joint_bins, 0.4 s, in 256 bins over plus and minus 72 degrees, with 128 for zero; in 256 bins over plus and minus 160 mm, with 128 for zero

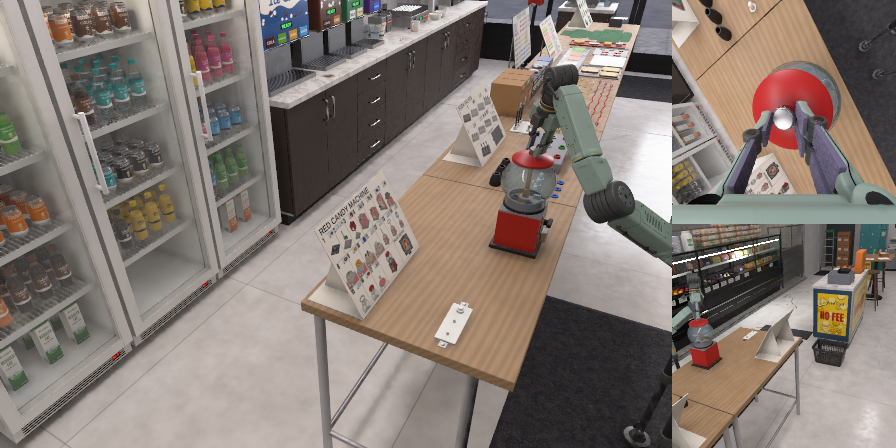R joints -43 121 50 70 61 116 72, 690 -44 366, 15 -27 -95, -82 50 -27, 29. Torso joints 567. Base. Camera 502 1504 998, 43 -73 -53, -87 -50 -3

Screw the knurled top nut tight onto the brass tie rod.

128 128 128 128 128 128 210 37 128 128 128 128
